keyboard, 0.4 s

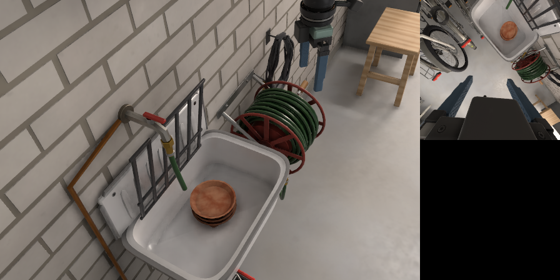R 170 594 728, 0 100 0, -19 0 98, 80. Camera 1303, -7 74 67, 100 10 0

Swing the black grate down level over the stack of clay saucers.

> a73 r9 w44 e8 j1 x67
